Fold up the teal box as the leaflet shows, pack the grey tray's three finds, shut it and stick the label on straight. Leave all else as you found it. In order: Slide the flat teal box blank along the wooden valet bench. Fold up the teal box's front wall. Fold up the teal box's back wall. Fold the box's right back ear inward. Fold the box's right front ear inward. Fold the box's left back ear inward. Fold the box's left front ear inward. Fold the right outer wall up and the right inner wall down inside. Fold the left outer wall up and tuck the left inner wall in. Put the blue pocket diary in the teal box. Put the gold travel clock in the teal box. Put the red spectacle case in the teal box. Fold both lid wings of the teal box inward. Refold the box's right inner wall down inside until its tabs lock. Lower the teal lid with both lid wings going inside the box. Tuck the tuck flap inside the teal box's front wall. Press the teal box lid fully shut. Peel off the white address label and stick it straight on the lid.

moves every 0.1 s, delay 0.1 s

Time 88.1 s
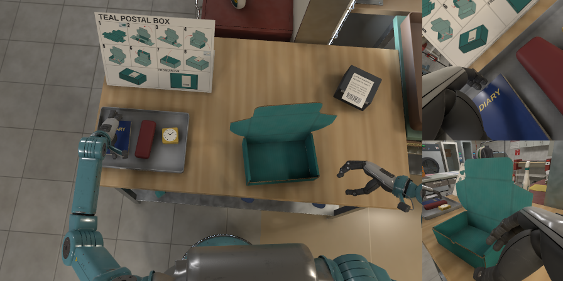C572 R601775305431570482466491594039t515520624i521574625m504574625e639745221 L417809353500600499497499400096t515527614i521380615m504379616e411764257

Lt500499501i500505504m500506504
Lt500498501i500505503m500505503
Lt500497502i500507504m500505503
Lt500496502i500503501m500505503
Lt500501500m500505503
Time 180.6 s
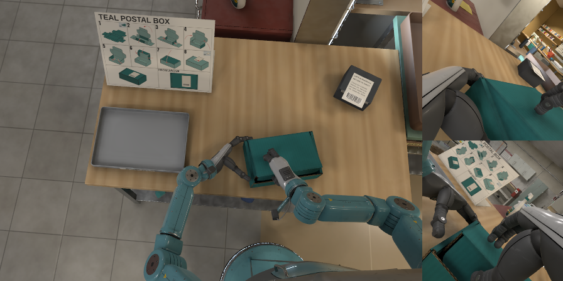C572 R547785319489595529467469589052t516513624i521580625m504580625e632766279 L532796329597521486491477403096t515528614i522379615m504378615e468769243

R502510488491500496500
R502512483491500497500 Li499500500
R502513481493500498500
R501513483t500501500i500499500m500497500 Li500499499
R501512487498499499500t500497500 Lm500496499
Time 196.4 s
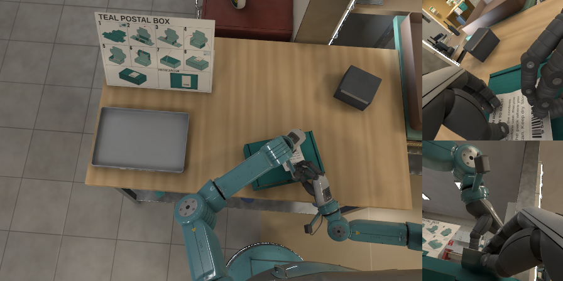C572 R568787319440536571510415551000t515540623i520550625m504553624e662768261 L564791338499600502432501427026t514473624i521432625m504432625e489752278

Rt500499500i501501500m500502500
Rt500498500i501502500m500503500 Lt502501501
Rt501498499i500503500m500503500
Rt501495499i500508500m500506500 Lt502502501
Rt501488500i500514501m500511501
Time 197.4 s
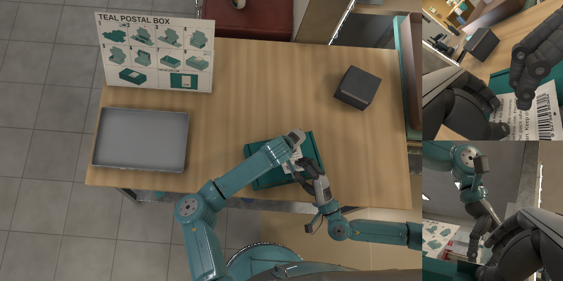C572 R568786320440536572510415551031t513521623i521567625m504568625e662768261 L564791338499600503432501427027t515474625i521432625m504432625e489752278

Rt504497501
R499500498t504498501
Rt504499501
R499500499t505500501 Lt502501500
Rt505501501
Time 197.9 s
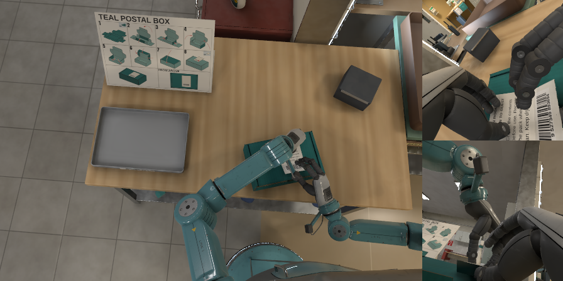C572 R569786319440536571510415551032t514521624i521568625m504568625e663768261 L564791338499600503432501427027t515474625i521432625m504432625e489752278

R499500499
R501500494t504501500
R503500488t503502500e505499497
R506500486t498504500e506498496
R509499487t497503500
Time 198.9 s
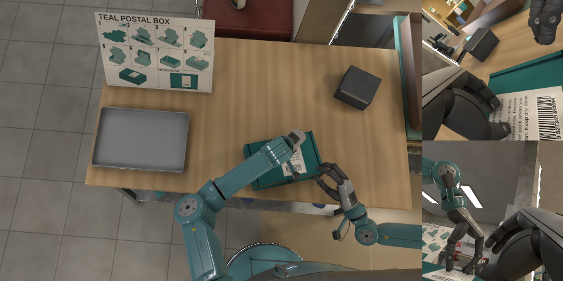C572 R589780315434537566505415553028t516525625i521568625m504568625e682753256 L564791337499600502432501427028t517475625i521432625m504432625e488752278

R547486516e526465494 L500494499
R547486517 L502495493t498499500
R544487516 L503497486
R528492510 L503501482
R510497503 L504504482
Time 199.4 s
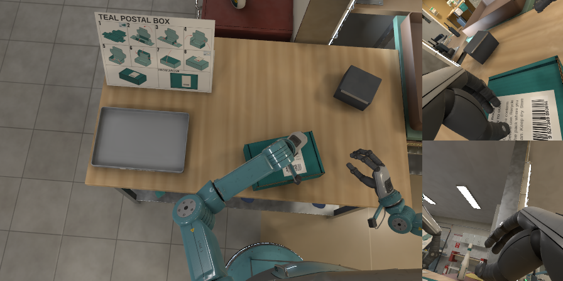C572 R611774323434537565505415553028t516525625i521568625m504568625e693737252 L565789332499600503432501427027t515474625i521432625m504432625e487752277

L502508489
L501511496
L500508500
L500503500
L500498498
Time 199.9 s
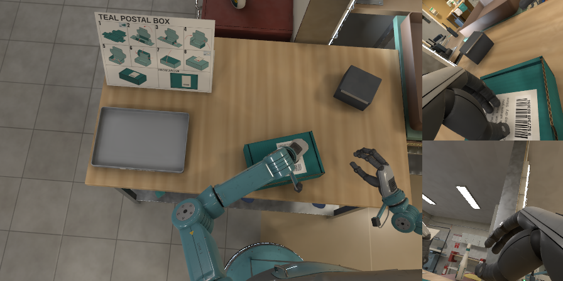C572 R611774323434537566505415552028t516525625i521568625m504568625e693737252 L565791330499600503432501427027t515474625i521432625m504432625e487754275

L501492494
L503492485e495499500
L505498477
L504506481
L503511491
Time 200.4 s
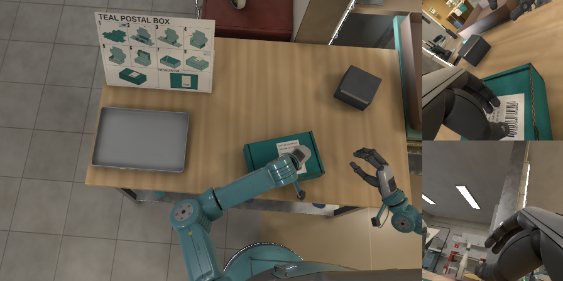C572 R611774323434537566505415552028t516525625i521568625m504568625e693737252 L567790322499600503432501427027t515474625i521432625m504432625e485755274

L501509497
L500502499
L499492499
L497481499t501501500i500501500
L484474498
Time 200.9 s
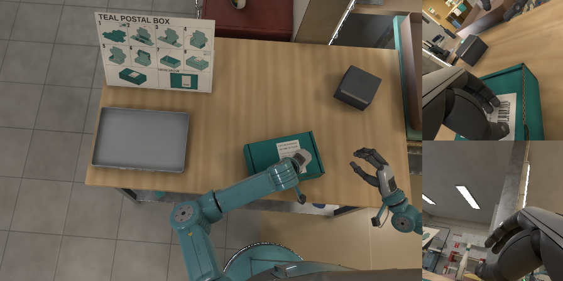C572 R611774323434537566505415552028t516525625i521568625m504568625e693737252 L567789321499600502432501427026t515474625i521432625m504432625e485756274

L468476496
L456479495
L451482494
L449483493
L449483493
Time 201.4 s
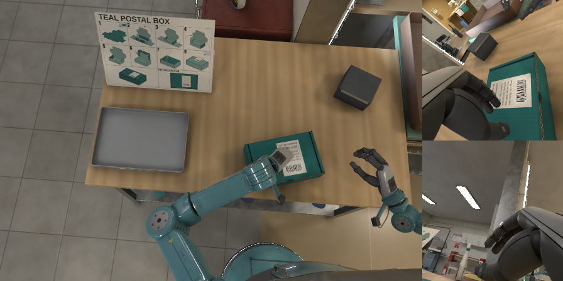C572 R611774323434537566505415552028t516525625i521568625m504568625e693737252 L548778319499600503432502427027t515474625i521433625m504432625e471750270

L448484493
L452485494
L470491496
L489497499
hold
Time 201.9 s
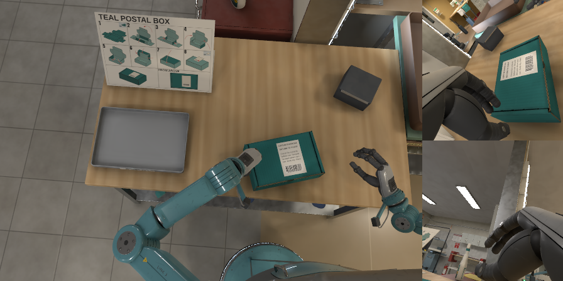C572 R611774323434537566505415552028t516525625i521568625m504568625e693737252 L526771316499600503432502427027t515474625i521433625m504432625e452742258

hold
hold
hold
hold
hold
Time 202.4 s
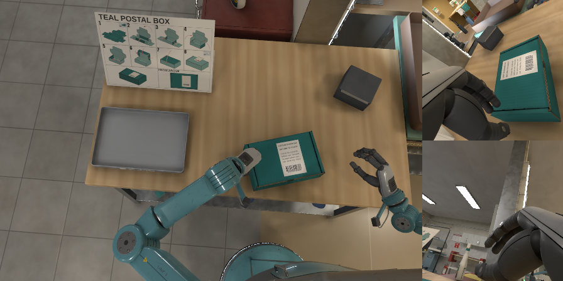C572 R611774323434537566505415552028t516525625i521568625m504568625e693737252 L526771316499600502432501427027t515474625i521433625m504432625e452742258

hold
hold
hold
hold
hold
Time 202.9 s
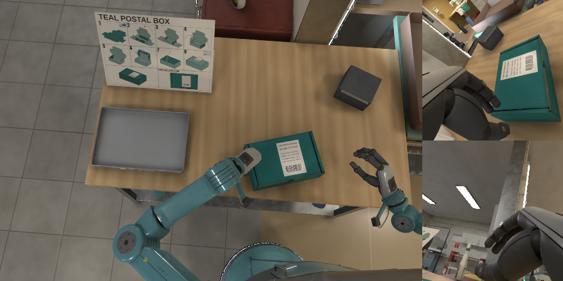C572 R611774323434537566505415552028t516525625i521568625m504568625e693737252 L526771316499600502432501427027t515474625i521433625m504432625e452742258

done
